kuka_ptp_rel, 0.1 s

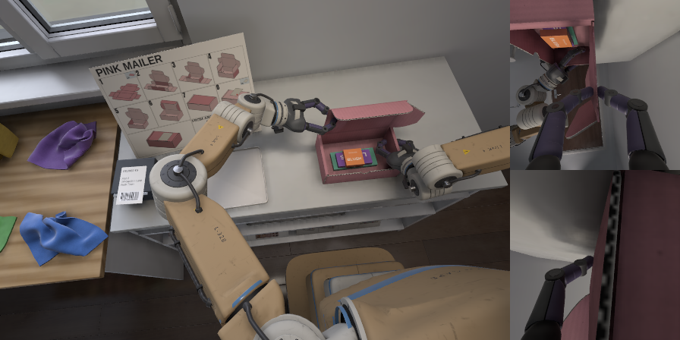R joints 81 0 -117 93 -76 -65 97, 488 -99 783, 80 -4 -60, -2 99 -10, 3, tips 0 -8 145, 0 12 144. L joints 88 36 -107 73 -12 43 -26, 513 92 918, 8 -91 -42, 100 6 6, 1, tips 0 9 144, 0 -9 144. Torso joints 438. Base. Camera 107 282 1559, 40 4 -91, -9 -99 -8

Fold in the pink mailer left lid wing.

R: GRIP(0.0)
L: GRIP(0.0)
L: SET_thumb({thumb_x 0.0, thumb_y -1.0, thumb_z -0.7})
